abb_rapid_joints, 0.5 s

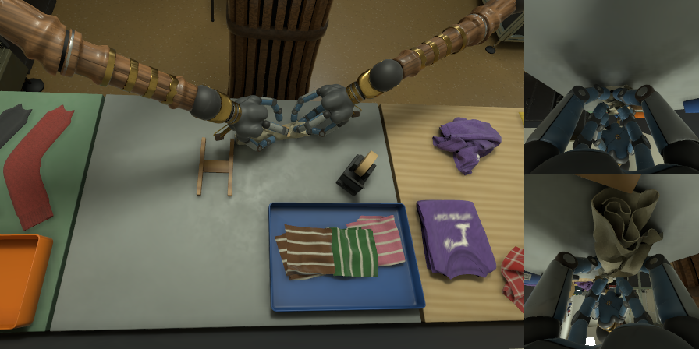R joints 43 82 -143 121 90 -10 -94, 358 -17 37, -20 69 -70, -82 28 50, 49, tips 0 -34 179, 34 4 178, 0 35 178, -33 0 179. L joints 91 59 -145 131 50 -38 -75, 334 70 27, 12 -68 -72, 62 62 -49, 25, tips 0 17 178, 18 0 179, 0 -27 179, -28 0 179. Torso joints 428. Base. Camera 824 -112 800, -37 7 -93, 1 100 7
T_ROB_R: MoveAbsJ [43.1,82.0,-143.5,121.0,90.0,-9.7,-93.5], vmax, fine, tool0;
T_ROB_R: g_MoveTo 49.5;
T_ROB_R: Set_thumb [0.0,-34.5,179.0];
T_ROB_R: Set_index [34.3,4.2,178.4];
T_ROB_R: Set_middle [-0.1,34.6,178.0];
T_ROB_R: Set_ring [-32.8,0.2,179.0];
T_ROB_L: MoveAbsJ [91.2,58.8,-144.9,130.9,50.0,-38.2,-74.5], vmax, fine, tool0;
T_ROB_L: g_MoveTo 24.8;
T_ROB_L: Set_thumb [0.0,17.2,178.4];
T_ROB_L: Set_index [17.6,0.5,178.9];
T_ROB_L: Set_middle [0.0,-27.2,179.1];
T_ROB_L: Set_ring [-28.0,0.0,179.0];
Set_torso [427.7];
Set_base [0.0,0.0,0.0];

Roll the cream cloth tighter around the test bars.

T_ROB_R: MoveAbsJ [43.1,81.8,-143.5,120.9,90.1,-9.6,-93.7], vmax, fine, tool0;
T_ROB_R: g_MoveTo 48.8;
T_ROB_R: Set_thumb [0.0,-33.1,178.3];
T_ROB_R: Set_index [33.7,0.2,178.2];
T_ROB_R: Set_middle [-0.1,34.5,178.1];
T_ROB_R: Set_ring [-32.0,0.2,178.1];
T_ROB_L: MoveAbsJ [91.9,62.8,-145.7,131.7,52.7,-35.2,-76.6], vmax, fine, tool0;
T_ROB_L: g_MoveTo 24.4;
T_ROB_L: Set_thumb [0.0,17.0,177.9];
T_ROB_L: Set_index [17.5,0.3,178.9];
T_ROB_L: Set_middle [0.0,-27.7,178.9];
T_ROB_L: Set_ring [-27.6,0.0,178.9];
Set_base [0.0,-0.2,0.0];
